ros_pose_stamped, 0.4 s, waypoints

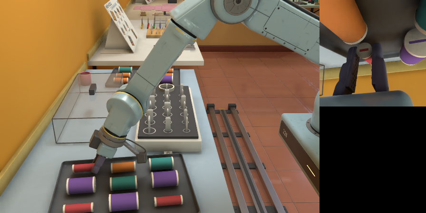R 719 106 30, 47 6 -88, -13 99 -1, 19. Base. Camera 547 761 514, 1 -90 -43, -100 -1 0
pose: {position: {x: 0.7190, y: 0.1064, z: 0.0300}, orientation: {x: -0.064, y: 0.968, z: 0.013, w: 0.241}}
gripper: {position: 0.0193}
base: {forward: 0.0000, left: 0.0000, turn_left: 0.000}

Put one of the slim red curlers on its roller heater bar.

pose: {position: {x: 0.6754, y: 0.0724, z: 0.0837}, orientation: {x: -0.177, y: 0.976, z: 0.022, w: 0.121}}
gripper: {position: 0.0097}
